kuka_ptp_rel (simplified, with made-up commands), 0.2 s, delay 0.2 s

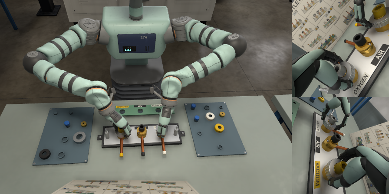R joints 90 59 -75 105 95 -59 38, 544 -83 52, -1 -1 -100, 67 74 -1, 46, tips 11 8 104, 20 67 105, 6 67 105. L joints 108 57 -96 111 80 -66 95, 544 86 53, -1 1 -100, -97 25 1, 45, tips 13 -10 104, 21 -68 105, 5 -68 105. Torso joints 197. Base. Camera 988 -31 771, -65 7 -75, 7 100 2

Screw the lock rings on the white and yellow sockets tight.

R: PTP_REL {A1 2.07, A2 -2.06, A3 -2.01, A4 0.86, A5 -1.14, A6 -7.80, A7 15.72}
R: GRIP(30.7)
L: PTP_REL {A1 -0.88, A2 0.55, A3 0.28, A4 -2.58, A5 8.62, A6 5.01, A7 -19.45}
L: GRIP(30.4)
